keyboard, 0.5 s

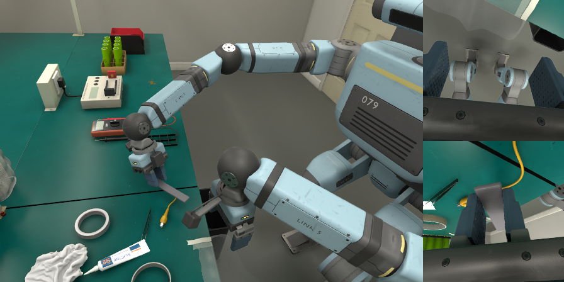R -120 601 551, 29 93 -23, 56 3 83, 23. L 74 509 346, 0 100 0, -44 0 90, 94. Camera 670, 5 63 78, 100 -7 0

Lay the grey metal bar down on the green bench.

R> a50 f10 w98 i1 e26 l1 x23
